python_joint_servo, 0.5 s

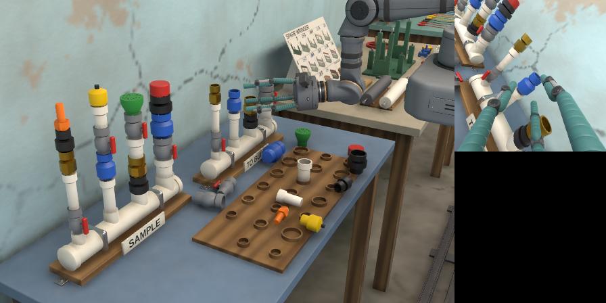R joints 85 -79 90 93 -2 -105 121, 636 -42 983, 87 49 -11, 10 5 99, 64. Torso joints 910. Base. Camera -55 1245 1504, 46 -78 -43, -86 -51 0
arm.servo_j([1.482, -1.387, 1.578, 1.627, -0.027, -1.828, 2.117])
arm.gripper.move(0.064)
torso.move(0.910)
base.move(0.000, 0.000, 0.000)

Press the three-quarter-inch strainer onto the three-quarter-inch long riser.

arm.servo_j([1.412, -1.376, 1.212, 1.995, -0.117, -1.384, 1.938])
